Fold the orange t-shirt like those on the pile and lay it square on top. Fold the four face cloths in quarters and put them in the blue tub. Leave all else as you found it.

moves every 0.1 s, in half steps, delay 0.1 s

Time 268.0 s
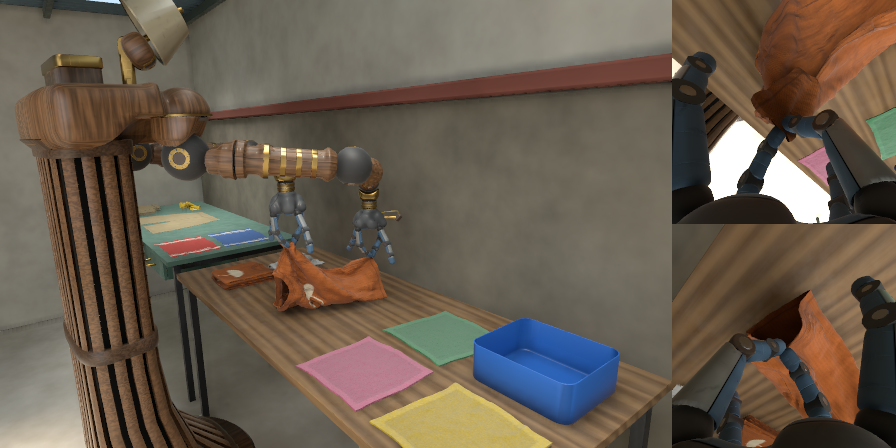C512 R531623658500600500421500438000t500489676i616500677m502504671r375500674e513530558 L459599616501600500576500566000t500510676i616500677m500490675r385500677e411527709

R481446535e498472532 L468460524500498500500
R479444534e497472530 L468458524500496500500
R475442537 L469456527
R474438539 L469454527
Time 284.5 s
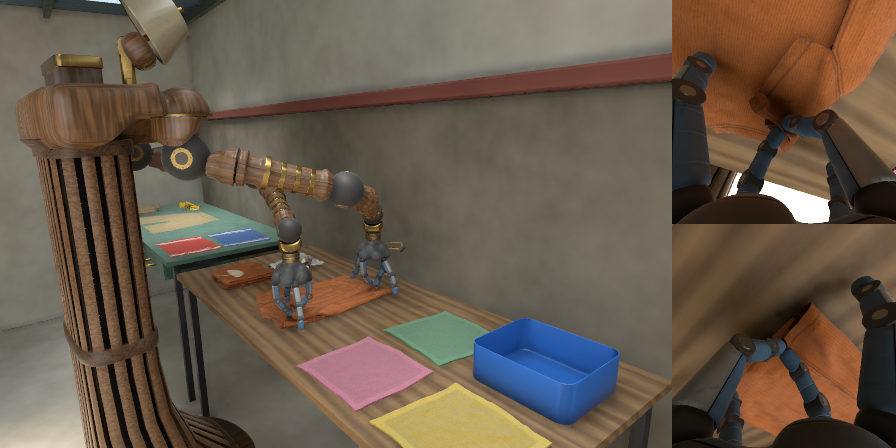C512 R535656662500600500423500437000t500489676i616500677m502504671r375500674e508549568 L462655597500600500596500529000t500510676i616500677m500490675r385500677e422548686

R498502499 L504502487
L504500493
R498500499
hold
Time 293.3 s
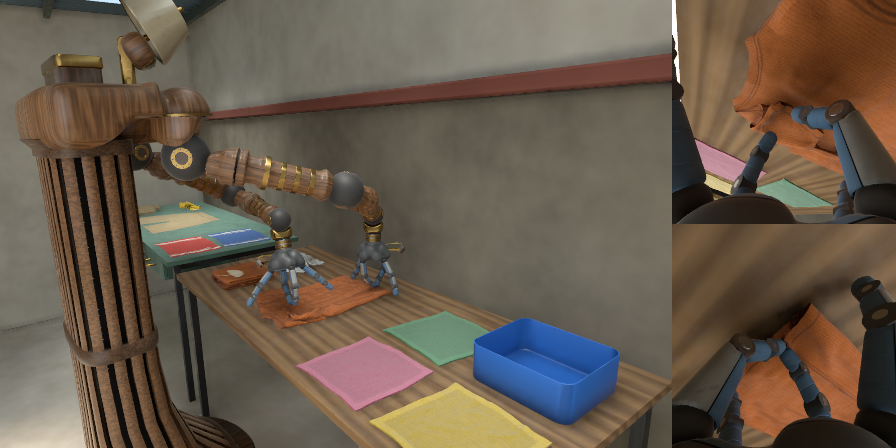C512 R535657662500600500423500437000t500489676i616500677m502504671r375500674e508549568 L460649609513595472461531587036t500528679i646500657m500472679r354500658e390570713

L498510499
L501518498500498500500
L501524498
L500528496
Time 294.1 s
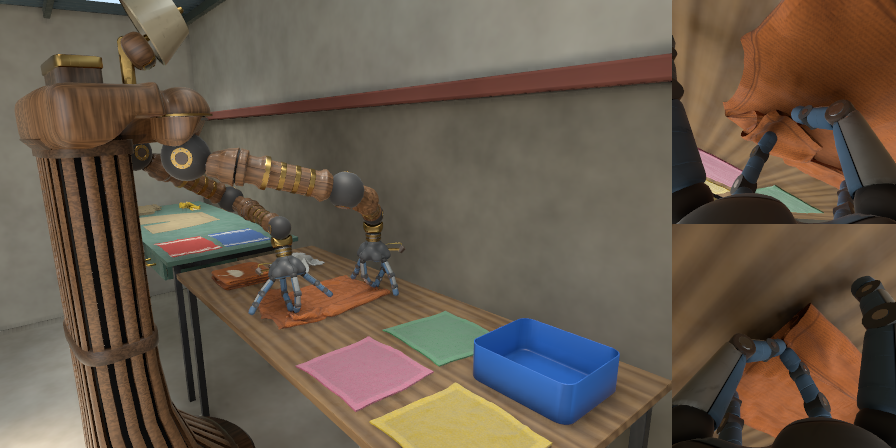C512 R535657662500600500423500437000t500489676i616500677m502504671r375500674e508549568 L460656609515595472456531584036t500528679i646500657m500472679r354500658e388575711

L500500496494500495500t500498499i500500501m500504498r501500500
L500500496492500494500t500493497i495500504m500511495r505500504
L501502498489500495500t500496501i499500501m500503501r499500499
L499502497489500495500t500497499i499500501m500504499r500500501
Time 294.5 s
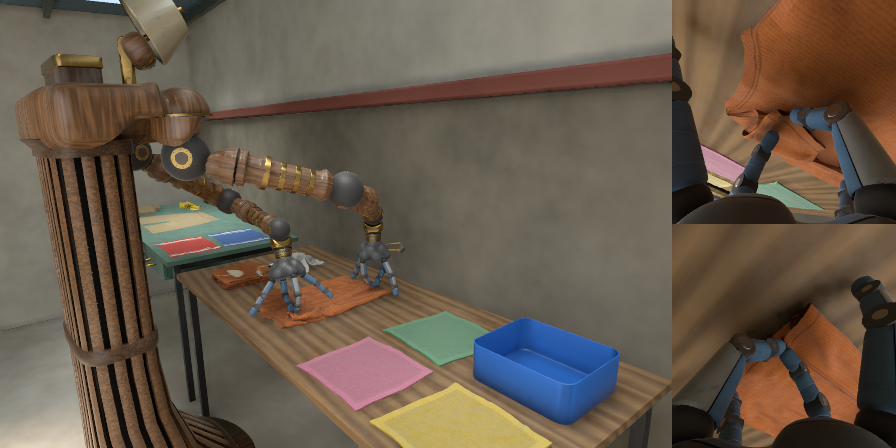C512 R535657662500600500423500437000t500489676i616500677m502504671r375500674e508549568 L461657608517593467457537582026t500524678i645500658m500478677r356500659e385578712

L499502497489498495500t500503502i503500497m500495503r497500498
L500502496491500496500t500497501i501500499m500502501
L500502496495500496500t500498502
L500502496t500496501
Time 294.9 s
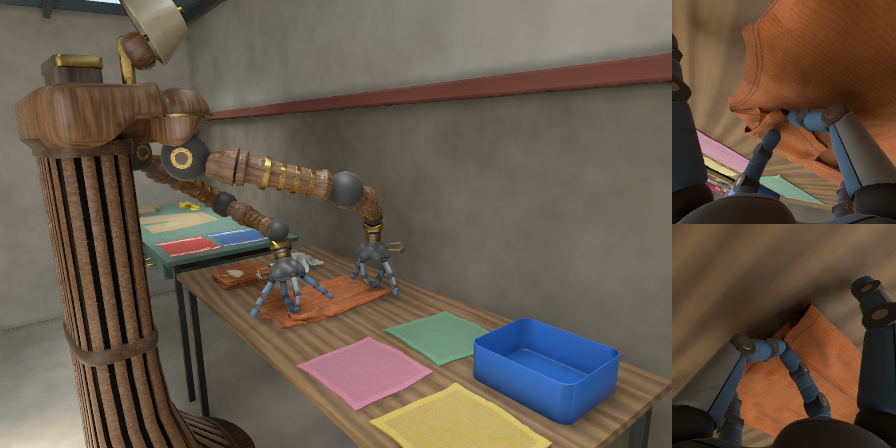C512 R535657662500600500423500437000t500489676i616500677m502504671r375500674e508549568 L461657607521590460458545579023t500522679i645500658m500479678r354500658e380581713

L500504496t500495500m500505500
L501504494t500494497i498500502m500506497r501500501
Lt500488493i494500505m500516491r504500503
L499502497t500482489i493500506m500525484r507500506e506494501
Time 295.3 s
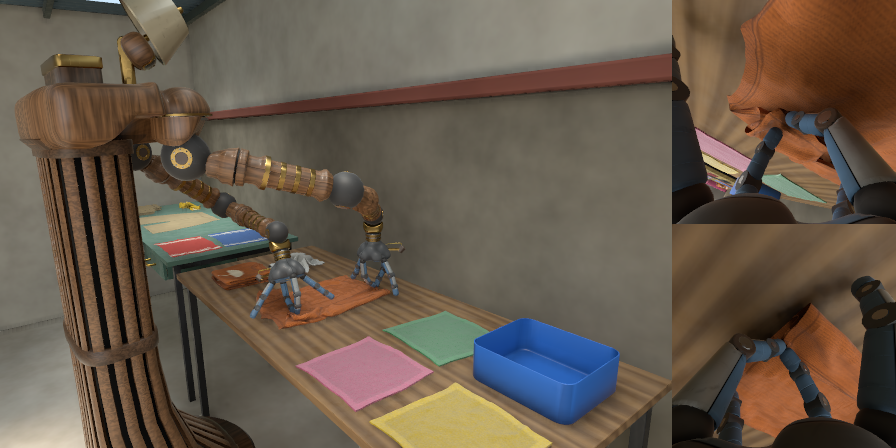C512 R535657662500600500423500437000t500489676i616500677m502504671r375500674e508549568 L462658606522589460458545579012t500516679i646500658m500484678r354500658e380582713

Lt500483490i492500506m500524484r508500507
Lt500486492i492500506m500520487r508500506
L498500499i492500506r508500506
Li492500505m500521486r508500506
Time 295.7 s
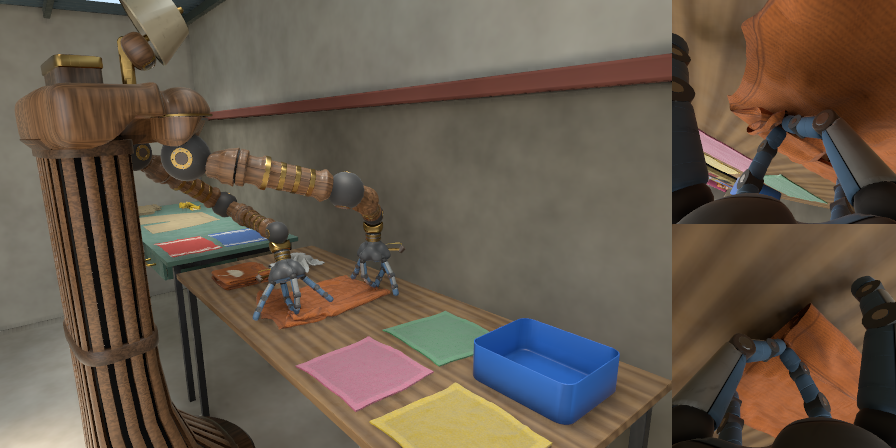C512 R535657662500600500423500437000t500489676i616500677m502504671r375500674e508549568 L462658605522589460458545579000t500510676i637500665m500491675r362500665e381581713

Li492500505
Lt500486491i492500505
Li492500505
Li491500505
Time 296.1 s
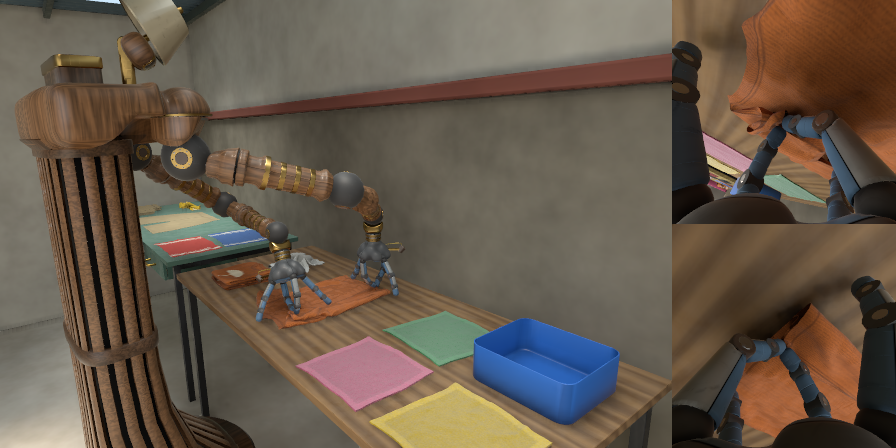C512 R535657662500600500423500437000t500489676i616500677m502504671r375500674e508549568 L462658605522589460458545579000t500510676i628500671m500491675r371500671e381581713

Lr501500500
Li495500502
Li496500501
L498498499i496500501r504500502
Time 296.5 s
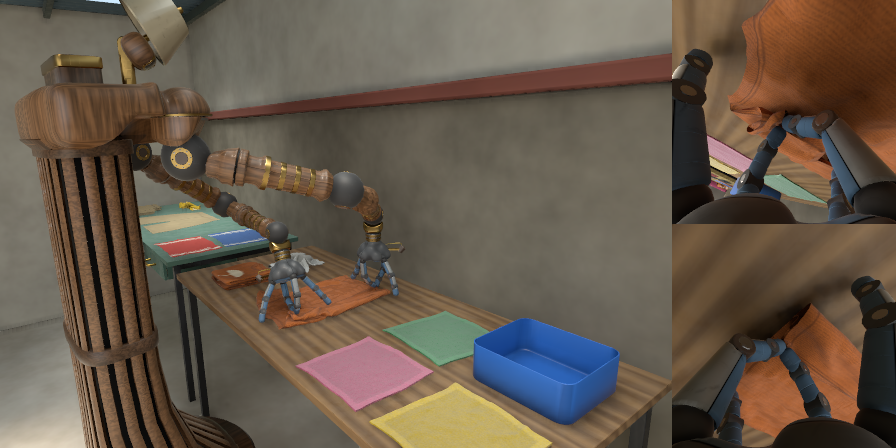C512 R535657662500600500423500437000t500489676i616500677m502504671r375500674e508549568 L462658605522589460458545579000t500510676i619500676m500491675r372500671e381581713

L501490498502500501500r506500504
L502478496505500503500r507500504
L504468495509500504500
L504462495511500505500r501500500
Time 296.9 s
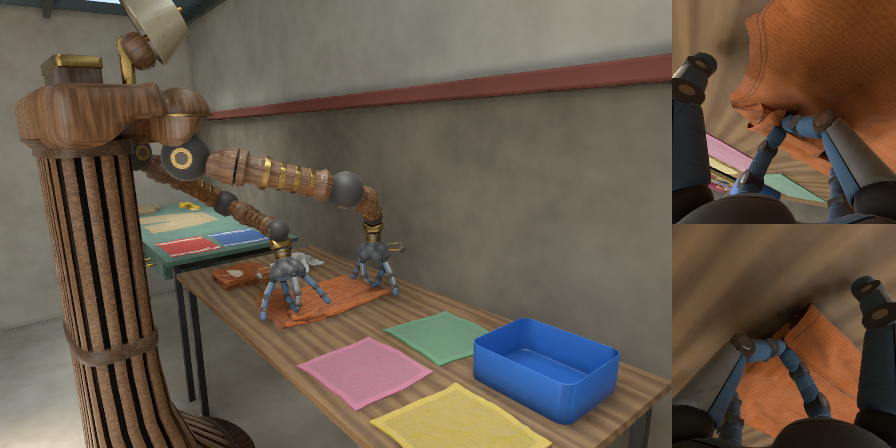C512 R535657662500600500423500437000t500489676i616500677m502504671r375500674e508549568 L463655605521590462458544579000t500510676i615500677m500491675r377500674e383579712

L505460494513500506500r501500500
L505460494512500508500r502500501
L504466495508500506500r503500501
L502474496507500504500r503500501
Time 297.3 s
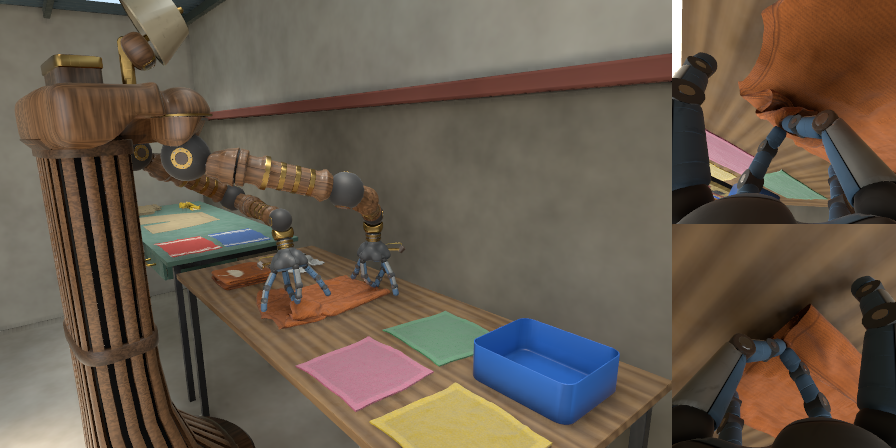C512 R535657662500600500423500437000t500489676i616500677m502504671r375500674e508549568 L464647604516594469456535583000t500510676i615500677m500491675r379500675e392573710

L499486497
Lr503500501
hold
hold
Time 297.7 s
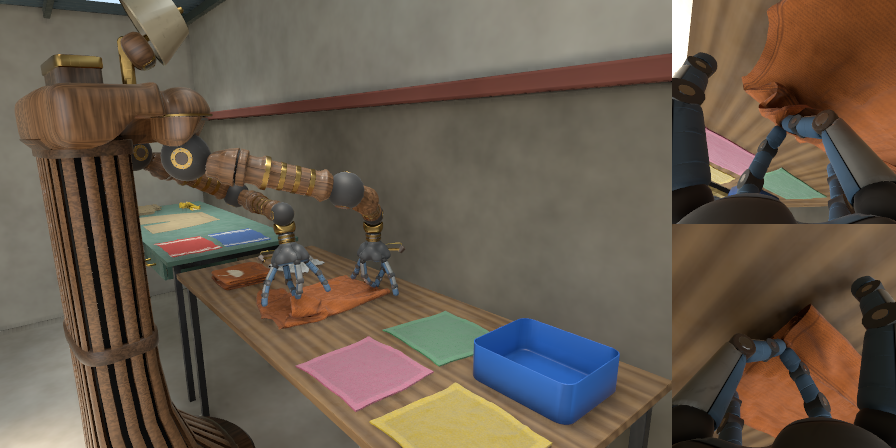C512 R535657662500600500423500437000t500489676i616500677m502504671r375500674e508549568 L464643604515595472455531584000t500510676i615500677m500491675r383500676e395570709

hold
hold
L499502502
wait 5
R499492497 L505490494502498501500e517486493
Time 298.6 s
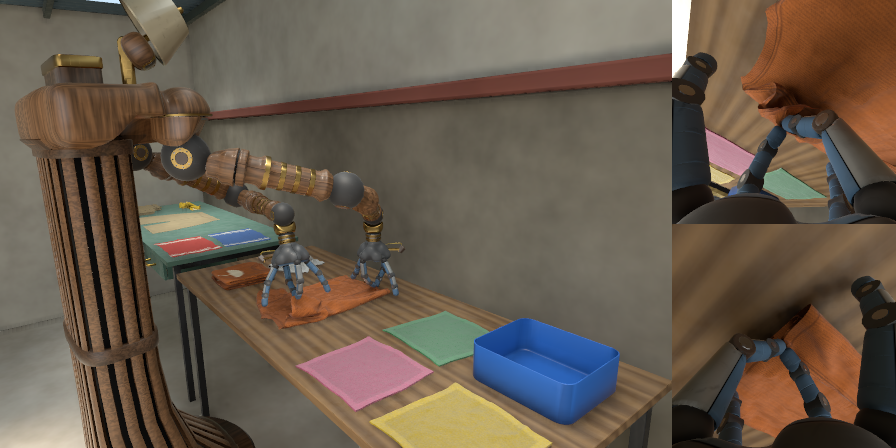C512 R535657662500600500423500437000t500489676i616500677m502504671r375500674e508549568 L465643604515595472455531584000t500510676i615500677m500491675r384500677e395570709

R503484495e504486497 L513478486504496502500
R507476490e506480492 L519472478505496503500
R506474487 L525468476507494504500
R507472486 L528468474509492504500
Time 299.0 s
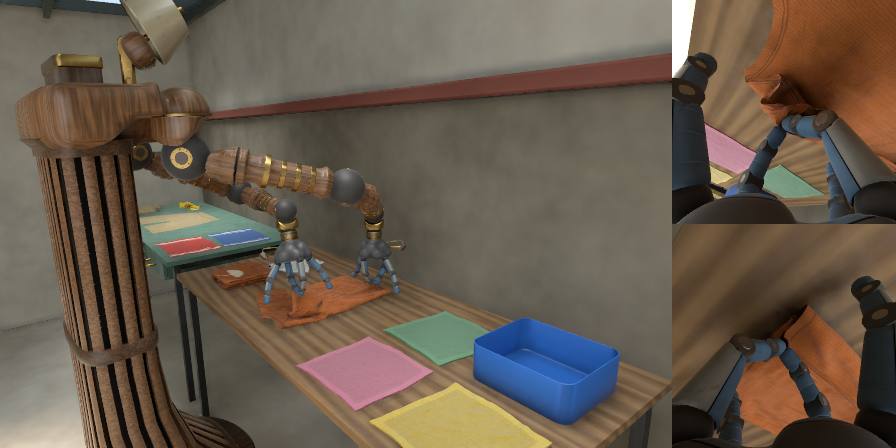C512 R536654661500600500422500437000t500489676i616500677m502504671r375500674e509547567 L467639602514596475453529583000t500510676i615500677m500491675r384500677e400566706

R511470486 L532468471507492504500
R512474484 L535472466507492504500
R512478479 L535478464509492504500
R515484478 L534488459507490504500e546476442
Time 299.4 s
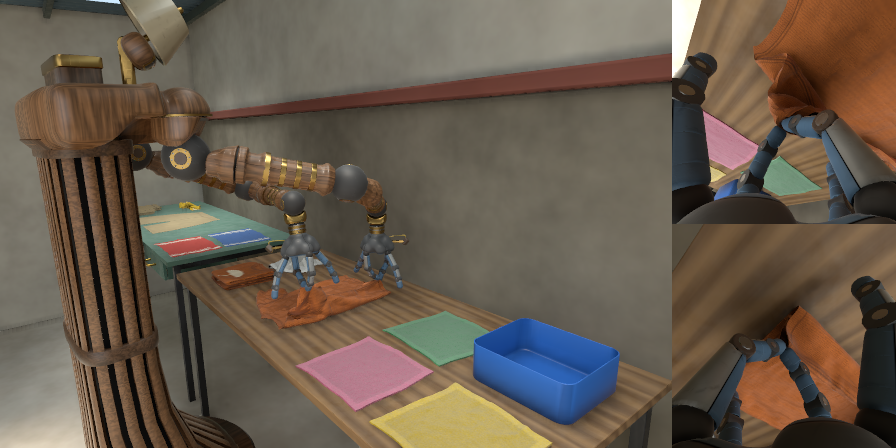C512 R539648657500600500423500437000t500489676i616500677m502504671r375500674e510543563 L475632596512598481447522582000t500510676i615500677m500491675r384500677e410561697

R518488477 L534496457505488503500
R517492475 L536500458502488501500
R517492475 L536504458500488500500
R517494475e503490484 L534508459499488497500
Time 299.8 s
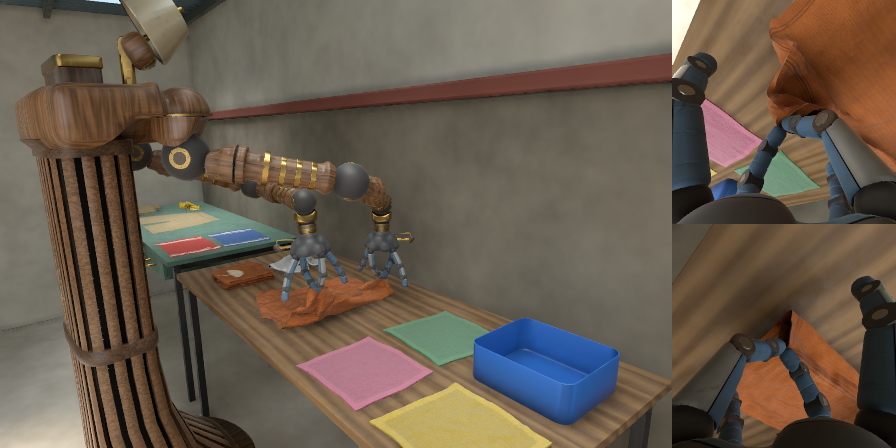C512 R543645652500600500422500437000t500489676i616500677m502504671r375500674e511542558 L483631587510599486440517578000t500510676i615500677m500491675r384500677e419558684

R519496476 L531510459499490497500
R517496475 L529514463499490497500e517498455
R514498476 L526516466501490498500
R512500479 L520516472501492498500
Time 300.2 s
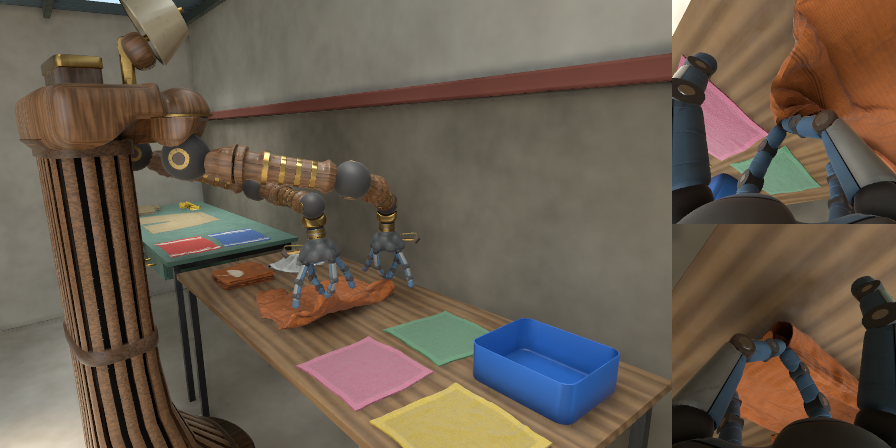C512 R547644647500600500422500437000t500489676i616500677m502504671r375500674e512540554 L491633578511599487434517573000t500510676i615500677m500491675r384500677e424558673

R510500485 L515516478499494497500
R504498491 L508508488
hold
R497500501
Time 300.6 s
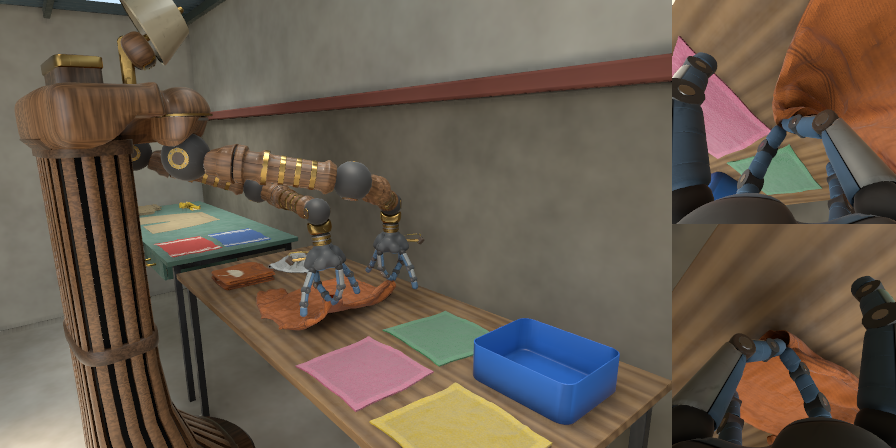C512 R550644643500600500422500437000t500489676i616500677m502504671r375500674e512540552 L495636573512598488430517570000t500510676i615500677m500491675r384500677e426559666

L497500501
hold
hold
hold
R496500505 L492494507500502500500
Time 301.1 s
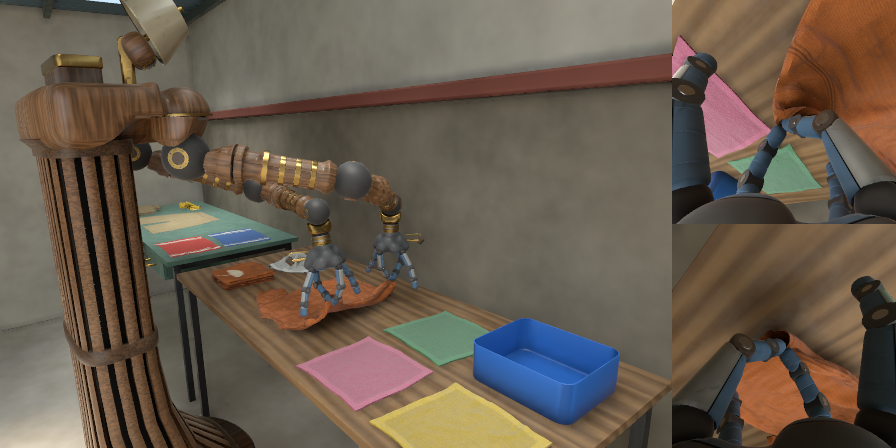C512 R550644643500600500422500437000t500489676i616500677m502504671r375500674e512540552 L495636573513598488430518570000t500510676i615500677m500491675r384500677e426559667

R492500507 L486488515498504499500
R490500511 L483486521498506499500
R490498511 L481486524498506499500
R488498512 L477484529498506499500
